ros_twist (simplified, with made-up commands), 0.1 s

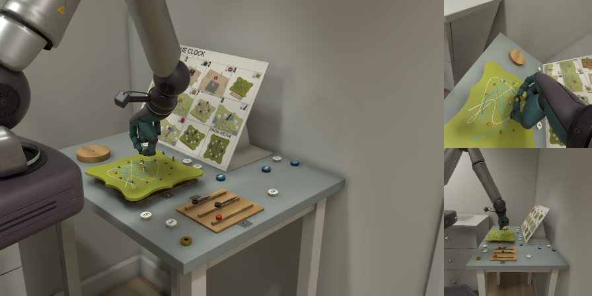R 467 114 76, 0 0 -100, 30 95 0, 6, tips 18 31 107, 18 61 108, 6 44 64, -10 43 57, -22 41 52. Base. Camera -263 -646 507, 75 55 -37, 59 -81 2

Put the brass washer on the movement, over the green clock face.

twist: {linear: {x: -0.002, y: -0.005, z: -0.047}, angular: {x: -0.02, y: 0.10, z: 0.00}}
gripper: {position: 0.000}
thumb: {thumb_x: 0.000, thumb_y: 0.000, thumb_z: 0.000}
index: {index_x: 0.000, index_y: 0.000, index_z: 0.000}
middle: {middle_x: 0.000, middle_y: 0.000, middle_z: 0.000}
ring: {ring_x: 0.000, ring_y: 0.000, ring_z: 0.000}
little: {little_x: 0.000, little_y: 0.000, little_z: 0.000}
cmd_vel: {linear: {x: 0.000, y: 0.000}, angular: {z: 0.00}}
